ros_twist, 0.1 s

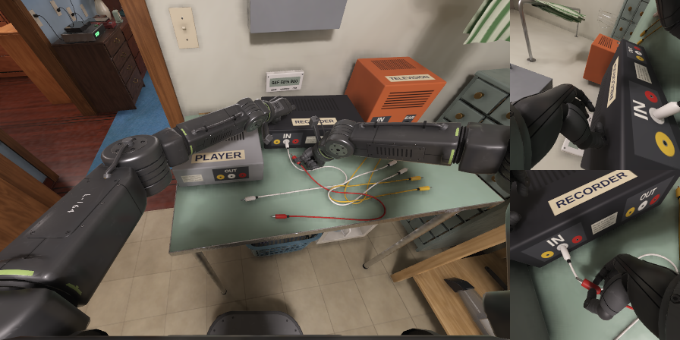R 569 -136 40, 6 73 -69, 58 -58 -57, 2, tips 16 28 90, 15 47 92, 6 38 53, -8 36 47, -18 35 43. L 718 -100 112, 61 -17 -78, -35 82 -45, 13, tips 15 -22 91, 14 -57 91, 5 -36 63, -8 -34 56, -18 -33 50. Base. Head 0 50. Camera 129 -1 527, 64 0 -77, 0 -100 0

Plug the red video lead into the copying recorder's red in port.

right_twist: {linear: {x: 0.020, y: -0.008, z: 0.003}, angular: {x: 0.27, y: 0.29, z: -0.55}}
right_gripper: {position: 0.000}
right_thumb: {thumb_x: 0.000, thumb_y: 0.000, thumb_z: 0.000}
right_index: {index_x: 0.000, index_y: 0.000, index_z: 0.000}
right_middle: {middle_x: 0.000, middle_y: 0.000, middle_z: 0.000}
right_ring: {ring_x: 0.000, ring_y: 0.000, ring_z: 0.000}
right_little: {little_x: 0.000, little_y: 0.000, little_z: 0.000}
left_twist: {linear: {x: 0.005, y: -0.003, z: -0.013}, angular: {x: 0.00, y: 0.00, z: 0.00}}
left_gripper: {position: 0.013}
left_thumb: {thumb_x: 0.000, thumb_y: 0.000, thumb_z: 0.000}
left_index: {index_x: 0.000, index_y: 0.000, index_z: 0.000}
left_middle: {middle_x: 0.000, middle_y: 0.000, middle_z: 0.000}
left_ring: {ring_x: 0.000, ring_y: 0.000, ring_z: 0.000}
left_little: {little_x: 0.000, little_y: 0.000, little_z: 0.000}
cmd_vel: {linear: {x: 0.000, y: 0.000}, angular: {z: 0.00}}
head: {pan: 0.00, tilt: 0.00}
